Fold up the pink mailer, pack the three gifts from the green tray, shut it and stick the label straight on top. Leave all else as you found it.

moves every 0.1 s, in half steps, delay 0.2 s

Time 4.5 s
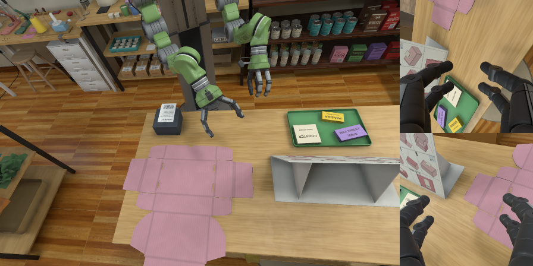C556 R504656362534578447409514462109t518437646i518563647m482563647r482437647e449643455 L538668408504584446471552580040t518528647i518472647m482472647r482528647e523655506

R507504510506504515500 L491508511
hold
L497498502500500500500
L498498501
hold
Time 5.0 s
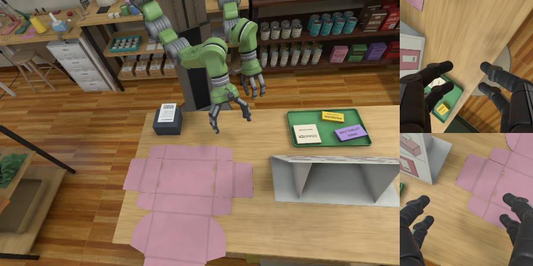C556 R507658365517586452406500466109t518437646i518563647m482563647r482437647e457638452 L535672411514590460469543585040t518528647i518472647m482472647r482528647e520652504

hold
B503500496
B510501486
B520501471
B531501456
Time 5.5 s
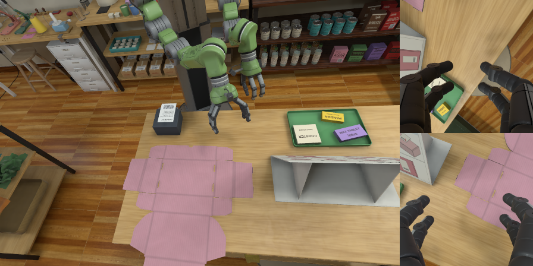C556 R503658362516586452405500469109t518437646i518563647m482563647r482437647e456638451 L533671407513590459472543586040t518528647i518472647m482472647r482528647e520652501

B539501445
B545501436
R499502496 B549501431
B550501430
B547501433
